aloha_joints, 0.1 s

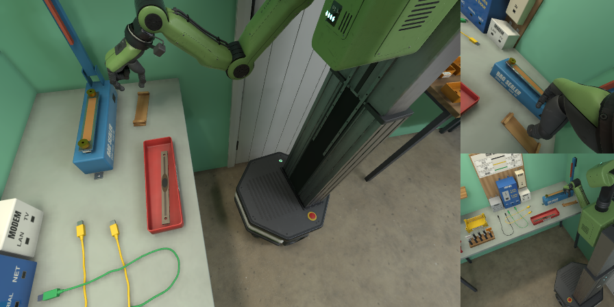R joints 27 7 107 -97 -1, 581 -222 967, 0 -13 -99, 100 -4 1, 24, tips 15 19 124, 15 74 126, 6 43 74, -10 40 66. Torso joints 728. Base. Camera 506 366 1419, -22 -50 -84, -94 35 4
[0.479, 0.130, 1.860, -1.687, -0.024, 0.25, 0.015, 0.019, 0.124, 0.015, 0.074, 0.126, 0.006, 0.043, 0.074, -0.010, 0.040, 0.066, 0.728, 0.000, 0.000, 0.000]

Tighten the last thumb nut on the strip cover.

[0.380, 0.112, 2.051, -1.786, 0.011, 0.25, 0.014, 0.019, 0.124, 0.015, 0.074, 0.126, 0.006, 0.043, 0.075, -0.010, 0.040, 0.065, 0.728, 0.000, 0.000, 0.000]
